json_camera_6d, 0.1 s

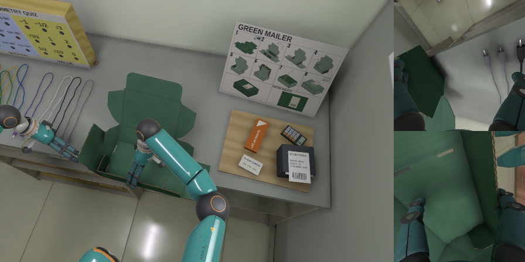R -194 145 1001, -20 63 75, -52 58 -62, 126, tips 0 -75 146, 12 74 146, -12 74 147. L -478 51 1002, 37 40 84, -71 -47 53, 126, tips 0 100 128, 12 -98 131, -12 -99 131. Base. Camera 1855, 3 -42 -91
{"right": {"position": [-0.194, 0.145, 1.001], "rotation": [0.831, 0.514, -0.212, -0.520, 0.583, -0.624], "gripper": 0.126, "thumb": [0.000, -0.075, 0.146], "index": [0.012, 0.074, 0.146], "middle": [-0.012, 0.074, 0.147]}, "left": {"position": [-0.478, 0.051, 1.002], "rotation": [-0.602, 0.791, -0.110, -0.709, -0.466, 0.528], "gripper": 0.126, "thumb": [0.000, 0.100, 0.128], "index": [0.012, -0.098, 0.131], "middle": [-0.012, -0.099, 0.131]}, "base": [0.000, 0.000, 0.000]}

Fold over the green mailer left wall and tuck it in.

{"right": {"position": [-0.193, 0.150, 1.009], "rotation": [0.831, 0.512, -0.217, -0.514, 0.560, -0.650], "gripper": 0.118, "thumb": [0.000, -0.073, 0.146], "index": [0.012, 0.073, 0.146], "middle": [-0.012, 0.069, 0.149]}, "left": {"position": [-0.460, 0.043, 1.006], "rotation": [-0.652, 0.758, 0.004, -0.607, -0.525, 0.596], "gripper": 0.126, "thumb": [0.000, 0.100, 0.128], "index": [0.012, -0.099, 0.130], "middle": [-0.012, -0.101, 0.128]}, "base": [0.000, 0.000, 0.000]}
